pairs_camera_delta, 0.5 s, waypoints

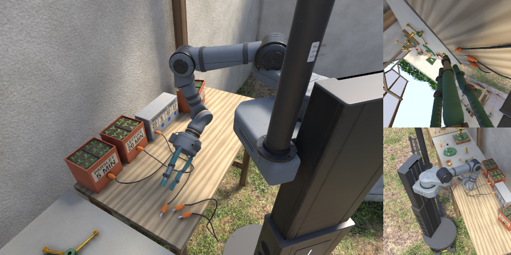R -93 209 851, -45 86 -26, 25 40 88, 33. Base. Camera 1590, -4 -77 -63

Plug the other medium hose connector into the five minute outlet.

position x=+3 y=+40 z=+16 rotation rx=-0.7 ry=-6.0 rz=-7.2 | base forward=+0 left=+0 turn_left=+0.0
